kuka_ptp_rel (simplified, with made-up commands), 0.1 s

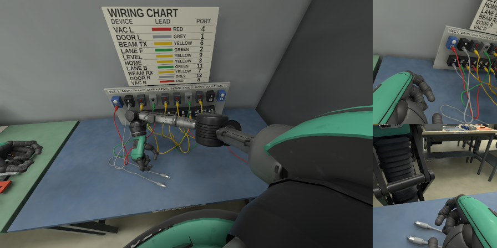R joints 59 7 -72 50 96 -109 -75, 367 -36 87, -42 -38 -83, -66 76 -1, 11, tips 17 28 106, 17 66 108, 6 43 74, -10 40 66, -22 39 60. L joints 28 67 -29 87 121 -59 -3, 481 289 224, -22 -73 -65, -97 24 5, 11, tips 18 -28 106, 17 -65 108, 6 -43 74, -10 -40 66, -21 -39 60. Torso joints 386. Base. Head -28 45. Camera 79 -38 596, 61 -33 -72, -47 -88 1

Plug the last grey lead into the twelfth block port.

R: PTP_REL {A1 -0.15, A2 -1.72, A3 -1.64, A4 -3.28, A5 -0.30, A6 0.57, A7 -3.16}
R: GRIP(11.5)
L: GRIP(11.9)
